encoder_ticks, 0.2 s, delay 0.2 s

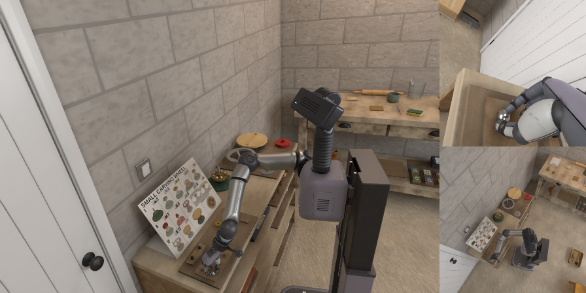R joints 102 -11 56 82 -115 -38 77, 462 232 29, 0 1 -100, 79 61 0, 6, tips 13 26 104, 13 53 105, 5 37 59, -9 34 53. Torso joints 783. Base. Camera 179 902 976, 24 -85 -47, -97 -22 -11
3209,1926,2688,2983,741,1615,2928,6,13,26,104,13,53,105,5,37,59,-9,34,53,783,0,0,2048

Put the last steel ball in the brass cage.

3235,1937,2702,3005,753,1596,2947,0,14,33,103,14,46,104,5,37,55,-9,34,51,783,0,0,2048
